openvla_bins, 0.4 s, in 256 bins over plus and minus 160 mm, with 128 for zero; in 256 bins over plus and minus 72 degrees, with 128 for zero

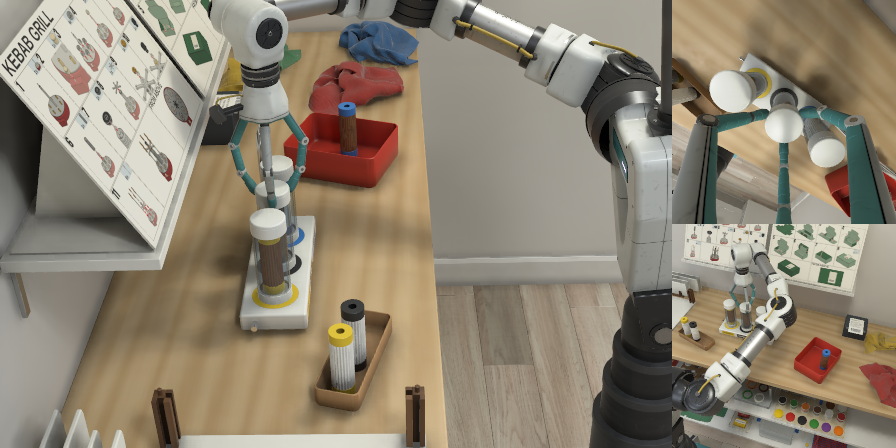R -106 -53 1668, 5 84 55, -5 -54 84, 51, tips 0 -31 199, 28 16 199, -28 16 199. Base. Camera 1042, -5 -84 -54

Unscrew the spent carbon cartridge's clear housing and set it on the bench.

128 127 127 124 59 83 53 128 128 128 128 128 128 128 128 128 128 128 128
